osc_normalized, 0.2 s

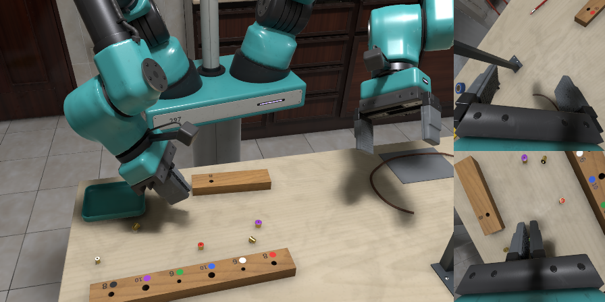R 576 -253 60, 24 49 -84, 90 -44 0, 7. L 688 76 159, 69 -34 -64, -71 -45 -54, 94. Camera 1087 -343 514, -77 27 -58, 34 94 -1

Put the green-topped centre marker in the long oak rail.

[0.238, -0.115, 0.010, 0.000, 0.001, -0.115, 0.90, 0.000, 0.000, 0.000, 0.000, 0.000, 0.000, -1.00]
